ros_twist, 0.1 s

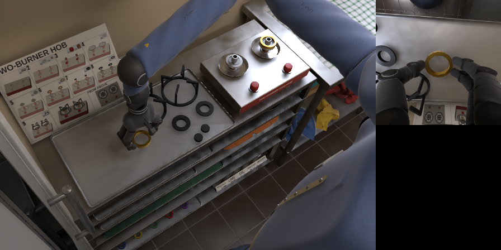R 686 67 82, 1 0 -100, 20 98 0, 60, tips 0 -42 177, 15 40 178, -15 40 178. Base. Camera 143 457 1229, 34 -40 -85, -71 -70 4

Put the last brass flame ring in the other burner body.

twist: {linear: {x: 0.000, y: -0.216, z: 0.099}, angular: {x: 0.00, y: 0.00, z: 0.00}}
gripper: {position: 0.045}
thumb: {thumb_x: 0.000, thumb_y: 0.000, thumb_z: 0.000}
index: {index_x: 0.000, index_y: 0.000, index_z: 0.000}
middle: {middle_x: 0.000, middle_y: 0.000, middle_z: 0.000}
cmd_vel: {linear: {x: 0.000, y: 0.000}, angular: {z: 0.00}}
